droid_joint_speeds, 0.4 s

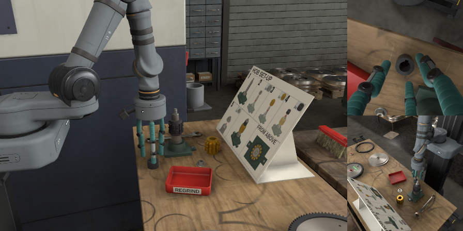R joints 4 -35 27 145 -3 10 -30, 413 108 46, 0 0 -100, -87 50 0, 54. Torso joints 790. Base. Camera 352 -818 538, 13 92 -36, 99 -15 -2

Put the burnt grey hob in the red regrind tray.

[0.21, -0.32, -0.68, -0.44, -0.30, 1.28, -0.11, 0.42, 0.002, 0.000, 0.000, 0.000]
